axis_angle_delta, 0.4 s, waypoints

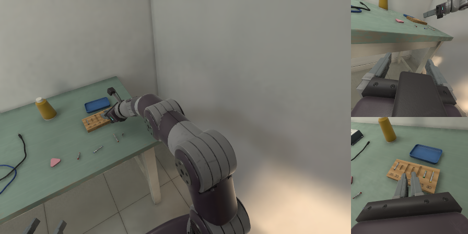R 686 -99 861, 70 45 -56, 54 -84 0, 13. L 393 227 757, 77 -63 -13, -61 -78 12, 94. Camera 10 -42 1477, 58 -37 -73, -54 -84 0

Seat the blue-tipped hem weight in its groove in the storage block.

right position: -4.0 2.3 0.0; rotation: 0.01 0.02 1.00 27.1
left position: 0.0 0.0 0.0; rotation: 0.83 -0.50 0.27 0.1
